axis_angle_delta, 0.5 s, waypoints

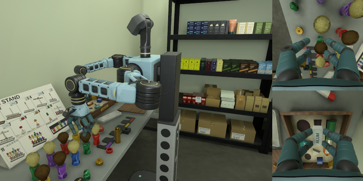R 496 54 103, 0 1 -100, 100 -2 0, 21, tips 19 -18 131, 19 19 131, -19 18 130, -19 -19 130. L 198 453 143, 0 0 -100, 100 -1 0, 36, tips 19 26 131, 19 -26 131, -19 -26 131, -19 26 131. Base. Camera -292 1024 553, 35 -89 -30, -93 -37 -1

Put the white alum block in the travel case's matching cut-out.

right position: -0.1 0.4 0.0; rotation: -0.94 -0.35 0.02 0.3; gripper: 0.6; thumb: 0.0 0.9 -0.3; index: -0.1 -1.6 -0.6; middle: -0.1 -1.5 -0.6; ring: -0.1 1.6 -0.6
left position: -0.1 0.4 -0.2; rotation: -0.40 -0.30 -0.87 0.4; gripper: 3.6; thumb: 0.0 0.0 0.0; index: 0.0 0.0 0.0; middle: 0.0 0.1 0.0; ring: 0.0 0.0 0.0
base: 0.0 0.2 -0.1
